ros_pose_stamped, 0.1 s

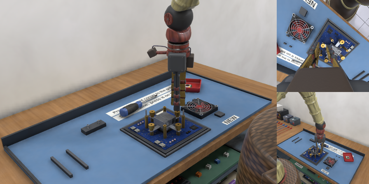R 486 74 92, 0 0 -100, -75 66 0, 25. Camera -304 622 596, 80 -41 -43, -48 -88 -4
pose: {position: {x: 0.4857, y: 0.0740, z: 0.0916}, orientation: {x: -0.415, y: 0.910, z: 0.001, w: 0.002}}
gripper: {position: 0.0251}

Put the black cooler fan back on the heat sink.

pose: {position: {x: 0.4875, y: 0.0647, z: 0.1108}, orientation: {x: -0.571, y: 0.821, z: 0.001, w: 0.002}}
gripper: {position: 0.0652}
